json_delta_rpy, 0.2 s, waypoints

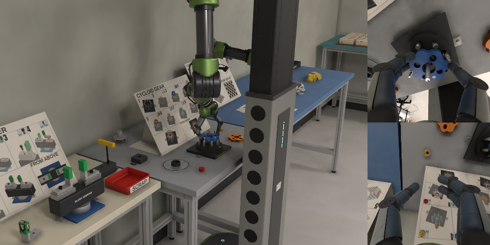R 293 -219 211, 0 0 -100, -27 96 0, 36, tips 0 -27 146, 12 26 146, -12 26 146. L 170 5 75, -3 3 -100, -52 -86 -1, 69, tips 0 47 145, 12 -33 146, -12 -45 146. Base. Camera -832 1705 856, 52 -78 -35, -83 -56 0

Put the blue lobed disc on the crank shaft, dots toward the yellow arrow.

{"right": {"position": {"x": 0.0, "y": -0.1, "z": 0.0}, "thumb": {"thumb_x": 0.0, "thumb_y": -0.3, "thumb_z": -0.7}, "index": {"index_x": 0.0, "index_y": 0.2, "index_z": 0.1}, "middle": {"middle_x": 0.0, "middle_y": 0.2, "middle_z": 0.1}}, "left": {"position": {"x": 0.4, "y": -0.1, "z": -4.2}, "grip": 0.44, "thumb": {"thumb_x": 0.0, "thumb_y": -11.3, "thumb_z": -0.6}, "index": {"index_x": 0.0, "index_y": 9.5, "index_z": -1.9}, "middle": {"middle_x": 0.0, "middle_y": 10.5, "middle_z": 0.0}}, "base": {"forward": -0.1, "left": 0.0, "turn_left": 0.0}}
